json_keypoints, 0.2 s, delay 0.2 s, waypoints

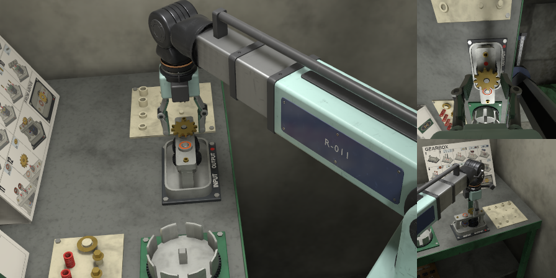R 635 -179 113, 1 0 -100, -79 -61 0, 57. Base. Camera -43 654 934, 47 -63 -62, -83 -56 -5
{"arm": {"points": [633.9, -178.4, 233.5, 665.1, -155.3, 113.6, 604.1, -202.1, 113.4]}, "base": [0.0, 0.0, 0.000]}

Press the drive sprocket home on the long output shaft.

{"arm": {"points": [634.6, -178.6, 247.1, 665.5, -155.6, 127.2, 604.0, -201.8, 127.1]}, "base": [0.3, -0.4, 0.000]}
